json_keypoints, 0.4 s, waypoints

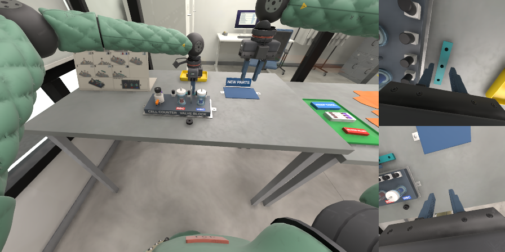R 583 -331 1023, 0 0 -100, -25 -97 0, 34. L 766 -147 894, 0 0 -100, 97 -25 0, 38. Camera 142 -19 1228, 71 -12 -69, -17 -99 0
{"right": {"points": [583.1, -330.8, 1142.8, 589.7, -304.4, 1022.8, 576.1, -357.1, 1022.8]}, "left": {"points": [766.1, -147.1, 1013.9, 794.4, -154.1, 893.9, 738.0, -139.6, 893.9]}}

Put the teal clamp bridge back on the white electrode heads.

{"right": {"points": [583.5, -330.6, 1142.7, 590.0, -304.2, 1022.7, 576.4, -356.9, 1022.7]}, "left": {"points": [766.9, -147.1, 994.4, 795.2, -154.2, 874.4, 738.8, -139.7, 874.3]}}
